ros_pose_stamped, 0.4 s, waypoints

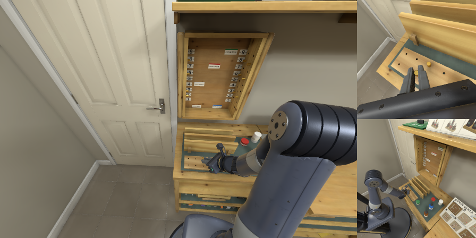R 415 125 936, 38 61 -70, 83 -56 -3, 10. Base. Camera 23 176 1563, 73 20 -65, 26 -97 0
pose: {position: {x: 0.4154, y: 0.1251, z: 0.9364}, orientation: {x: -0.816, y: -0.427, z: -0.337, w: 0.198}}
gripper: {position: 0.0105}
base: {forward: 0.0000, left: 0.0000, turn_left: 0.000}

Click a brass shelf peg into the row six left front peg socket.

pose: {position: {x: 0.4561, y: 0.1487, z: 1.0533}, orientation: {x: -0.834, y: -0.256, z: -0.320, w: 0.369}}
gripper: {position: 0.0005}
